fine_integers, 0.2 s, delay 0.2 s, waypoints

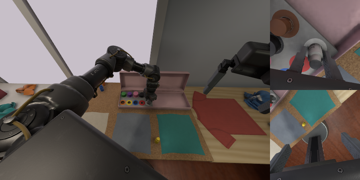R 371 -109 1280, 0 0 -100, 0 -100 0, 110. L 559 163 848, 0 -1 -100, -52 -85 1, 37. Base. Head 30 47. Camera 119 40 1462, 59 34 -73, 50 -87 0
37101,-10899,127959,-31397,-7,-10,11000,55911,16328,84832,30195,-8468,9,3670,0,0,0,5245,8192

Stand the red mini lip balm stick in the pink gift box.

37098,-10888,127960,-31398,-7,-12,11000,55930,16322,86301,30250,-8509,-32,3663,17,0,-5,5235,8213
